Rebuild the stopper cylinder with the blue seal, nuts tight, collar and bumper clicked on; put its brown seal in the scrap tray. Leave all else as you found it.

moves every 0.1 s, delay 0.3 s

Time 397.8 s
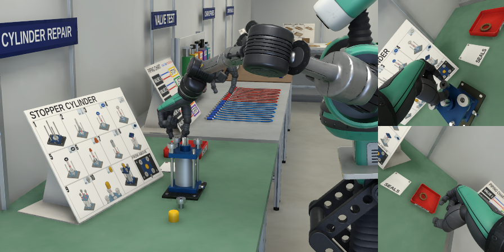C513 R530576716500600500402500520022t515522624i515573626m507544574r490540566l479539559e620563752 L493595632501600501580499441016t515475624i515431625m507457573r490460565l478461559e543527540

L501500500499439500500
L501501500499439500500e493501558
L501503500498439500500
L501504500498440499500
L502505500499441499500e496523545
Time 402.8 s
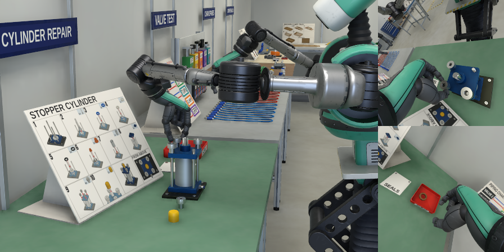C513 R530576716500600500402500520022t515522624i515573626m507544574r490540566l479539559e620563752 L493596633499600499423499437014t517474624i516435625m506455562r490458556l478458551e531547564

L500500499502451501500t499500500m500501504r500502502
L500500499501455501500m500501505r500502503l500501501
L500500499501457500500t498501500i499499500m500500506r500502503l501501505e511469494
L500500499500459500500i499499500m500501506r500500505l501500504
L501500499500459501500i499499500m500500505r500500505l501501503e503482506
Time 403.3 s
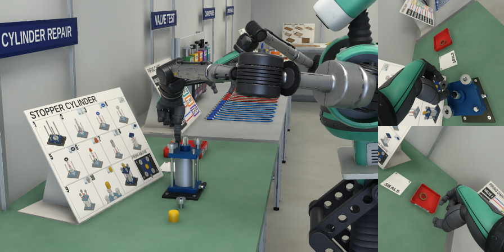C513 R530576716500600500402500520022t515522624i515573626m507544574r490540566l479539559e620563752 L493595633500600499507499400015t517474624i516433625m506455563r490458557l478459551e539539539

L501500500500457501500m500501503r500500503l500500502
L499500500500454501500m500500502r500500502
L499500500499449500500m500500502r500500502l500500502
L500500500499443500500
L500499501499440501500r500500502l500500502e489490552
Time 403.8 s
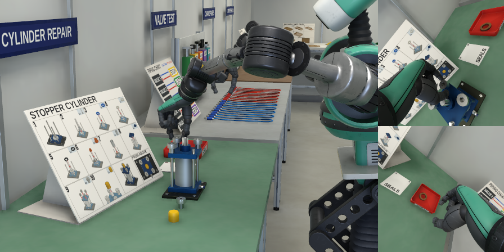C513 R530576716500600500402500520022t515522624i515573626m507544574r490540566l479539559e620563752 L494596632501600500580500440016t516475624i515431625m506457572r490460563l478460556e542527540

L500500501499439501500e491493558
L501501500499439500500l501500501
L502503500499439499500e494510555
L502504500499439499500l501501501
L501505500499440499500
